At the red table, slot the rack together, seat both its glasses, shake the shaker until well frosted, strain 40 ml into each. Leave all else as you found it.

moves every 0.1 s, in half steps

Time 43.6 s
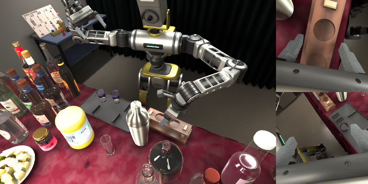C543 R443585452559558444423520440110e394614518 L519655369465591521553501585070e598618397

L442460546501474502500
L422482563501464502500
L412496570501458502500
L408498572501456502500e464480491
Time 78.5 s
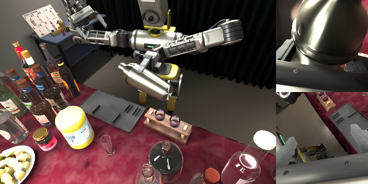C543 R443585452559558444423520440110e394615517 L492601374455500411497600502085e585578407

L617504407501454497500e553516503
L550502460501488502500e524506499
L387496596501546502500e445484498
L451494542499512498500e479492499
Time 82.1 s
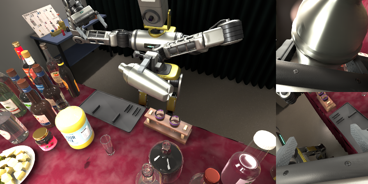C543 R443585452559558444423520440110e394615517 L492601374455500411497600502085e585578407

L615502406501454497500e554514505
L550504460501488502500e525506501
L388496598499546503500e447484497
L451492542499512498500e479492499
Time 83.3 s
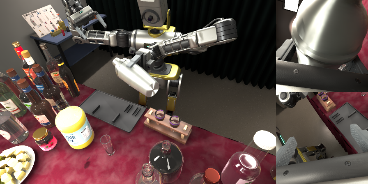C543 R443585452559558444423520440110e394615518 L485601379447500415497600502085e580577407

L616502401502454499500e559512502
L693508343502430499500e589524505
L554502460501484502500e526506503
L378494602498544501500e441482498
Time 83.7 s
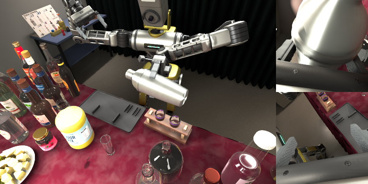C543 R444585451559558444423520440110e394615518 L501602366464501407496600503085e590579408

L453492541499512498500e478492500
L619504406501454497500e555516504
L550502460501488502500e523506502
L385494597499546503500e445484498
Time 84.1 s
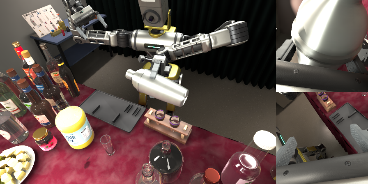C543 R444585451559558444423520440110e394615518 L502602365464502407496600503085e590579408

L451492542497512499500e479492499
L617504407498454496500e553516503
L550504460500488500500e523506502
L387494596501546502500e445484498
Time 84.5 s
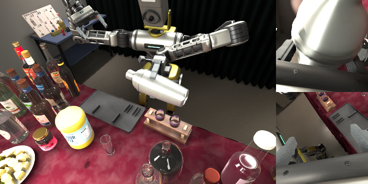C543 R445585451559558444423520440110e394615518 L502602365464501407496600503085e590579408

L450492542499512498500e479492499
L614502409499454498500e553516503
L550504462501488502500e523508502
L388496598499546503500e447484497
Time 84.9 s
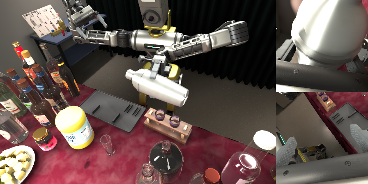C543 R445585451559558444423520440110e394615518 L502602365464502407496600503085e590579408

L450492542497514499500e479490499
L614502409500456496500e554514505
L550504460500488500500e523506502
L388496595499546503500e445486498
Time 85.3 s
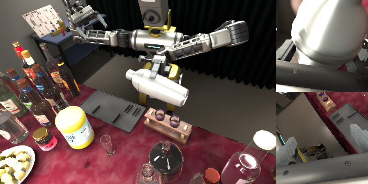C543 R445585451559558444423520440110e394615518 L502602365464501407496600503085e590579408

L451492542498512501500e479492499
L614502409501454497500e553516503
L549504463500488500500e522506500
L387496596499546503500e445484498
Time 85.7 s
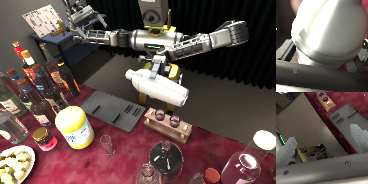C543 R445585451559558444423520440110e394615518 L502602365464501407496600503085e590579408

L451492542497512499500e480492501
L615504408501454497500e554516505
L550502462501488502500e523506502
L388494598499546503500e445484498
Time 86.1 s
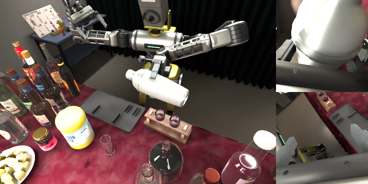C543 R445585451559558444423520440110e394615518 L502602365464501407496600503085e590579408

L450492542499512498500e479492499
L614504409500454496500e553516503
L550504460500488500500e522506500
L387496596499546503500e445484498
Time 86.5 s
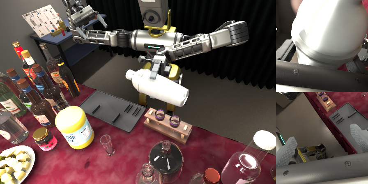C543 R445585451559558444423520440110e394615518 L502602365464501407496600503085e590579408

L450492542497514499500e480490501
L613504412501456497500e553516503
L550502462501488502500e522506500
L388496595499546503500e445484498
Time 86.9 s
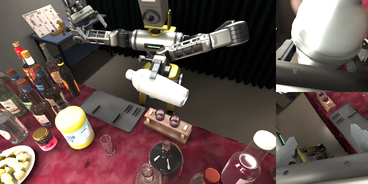C543 R445585451559558444423520440110e394615518 L502602365464501407496600503085e590579408

L451492542497512499500e478492500
L614504409500454496500e551516504
L548502461500488500500e523506502
L387496596499546503500e445484498
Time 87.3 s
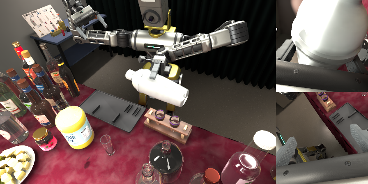C543 R445585451559558444423520440110e394615518 L502602365464501407496600503085e590579408

L451492542499512498500e479492499
L615502411501454497500e553516503
L550502462501488502500e523506502
L387496596499546503500e445484498
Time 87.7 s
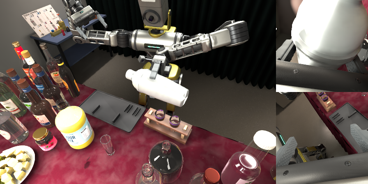C543 R445585451559558444423520440110e394615518 L502602365464501407496600503085e590579408

L451494542497512499500e479492499
L614504409501454497500e553516503
L550502460500488500500e523506502
L388494595499546503500e445484498
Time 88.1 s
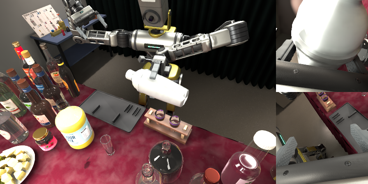C543 R445585451559558444423520440110e394615518 L502602365464501407496600503085e590579408

L450492542499514498500e479492499
L615504411500454496500e553516503
L550504462500488500500e521506503
L368496612499554503500e435482499
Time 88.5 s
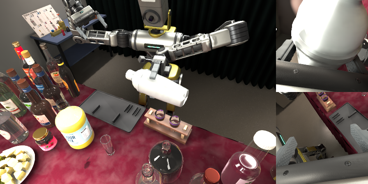C543 R445585451559558444423520440110e394615518 L502602365463501407496600503085e590579408

L332486640498558501500e421478498
L427494565
L501500502
hold
